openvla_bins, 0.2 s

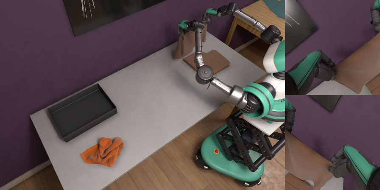R 467 -554 1605, -24 47 85, -65 -73 22, 4, tips 16 31 124, 22 50 126, 5 51 127, -13 47 122, -27 88 110. L 296 -455 1538, -6 37 93, 47 83 -30, 0, tips 16 -35 124, 22 -51 126, 2 -49 126, -13 -47 122, -28 -49 109. Base. Camera 1279, 0 -60 -80

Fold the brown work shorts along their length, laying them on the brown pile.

128 128 128 128 128 128 0 128 128 128 128 128 128 128 128 128 128 128 128 128 128 128 128 128 128 128 128 128 0 128 128 128 128 128 128 128 128 128 128 128 128 128 128 128 131 92 128
